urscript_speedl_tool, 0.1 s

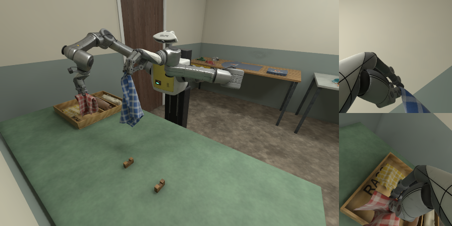R -525 383 882, 10 99 -7, -81 12 57, 0, tips 19 50 132, 25 62 136, 6 59 134, -11 55 132. L -168 173 645, -59 64 -49, 50 77 41, 0, tips 19 -52 131, 27 -61 136, 6 -51 132, -11 -53 131. Base. Camera 1410, 1 50 87, 100 -3 0

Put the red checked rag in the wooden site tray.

speedl(in_tool([0.005, 0.028, 0.005, 0.32, 0.03, 0.04]), a=5) # right
rq_move(254) # right
set_thumb([0.000, 0.000, 0.000]) # right
set_index([0.000, 0.000, 0.000]) # right
set_middle([0.000, 0.000, 0.000]) # right
set_ring([0.000, 0.000, 0.000]) # right
speedl(in_tool([0.000, 0.000, 0.000, 0.00, 0.00, 0.00]), a=5) # left
rq_move(255) # left
set_thumb([0.000, 0.000, 0.000]) # left
set_index([0.000, 0.000, 0.000]) # left
set_middle([0.000, 0.000, 0.000]) # left
set_ring([0.000, 0.000, 0.000]) # left
set_base([0.000, 0.000, 0.00])
